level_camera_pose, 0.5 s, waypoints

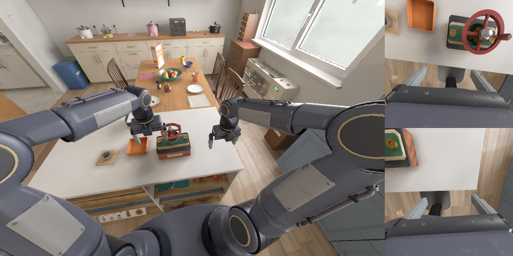R 146 510 365, 0 100 0, 98 0 22, 110. L -179 463 357, 0 100 0, 98 0 22, 110. Base. Camera 720, 0 73 68, 100 0 0
R536627341500600500598500522110 L455616339500600500598500522110 B500500500

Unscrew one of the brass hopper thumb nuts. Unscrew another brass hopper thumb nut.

R537627341500600500598500522110 L456615338500600500598500522110 B522513469
